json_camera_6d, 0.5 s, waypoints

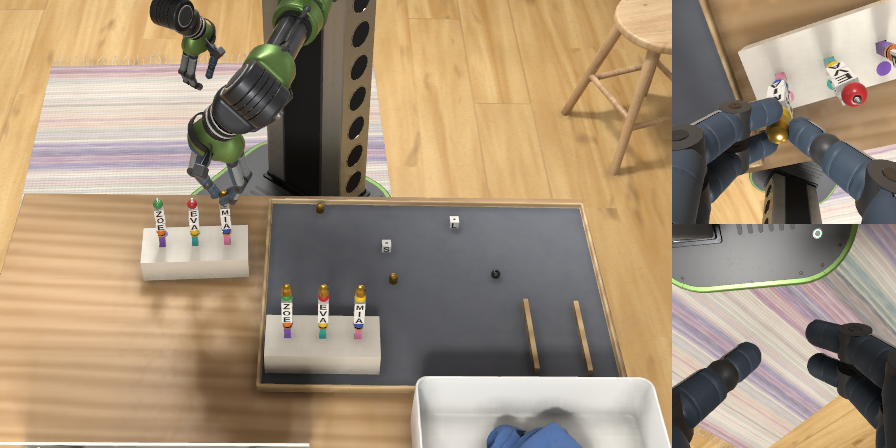R -320 -350 2322, -3 68 73, -62 56 -55, 27, tips 0 -23 145, 12 22 147, -12 22 147. L -187 -51 1572, -2 69 73, -94 -25 21, 3, tips 0 10 145, 12 -10 146, -12 -10 147. Base. Camera 2102, 2 -68 -73
{"right": {"position": [-0.320, -0.350, 2.322], "rotation": [0.781, 0.471, -0.410, -0.623, 0.560, -0.546], "gripper": 0.027, "thumb": [0.000, -0.023, 0.145], "index": [0.012, 0.022, 0.147], "middle": [-0.012, 0.022, 0.147]}, "left": {"position": [-0.187, -0.051, 1.572], "rotation": [-0.327, 0.683, -0.653, -0.945, -0.251, 0.211], "gripper": 0.003, "thumb": [0.000, 0.010, 0.145], "index": [0.012, -0.010, 0.146], "middle": [-0.012, -0.010, 0.147]}, "base": [0.000, 0.000, 0.000]}

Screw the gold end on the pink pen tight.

{"right": {"position": [-0.320, -0.351, 2.322], "rotation": [0.782, 0.473, -0.406, -0.623, 0.559, -0.547], "gripper": 0.027, "thumb": [0.000, -0.023, 0.146], "index": [0.012, 0.021, 0.147], "middle": [-0.012, 0.021, 0.147]}, "left": {"position": [-0.187, -0.053, 1.573], "rotation": [-0.763, 0.464, -0.451, -0.646, -0.568, 0.509], "gripper": 0.000, "thumb": [0.000, 0.005, 0.143], "index": [0.012, -0.006, 0.144], "middle": [-0.012, -0.003, 0.144]}, "base": [0.000, 0.000, 0.000]}
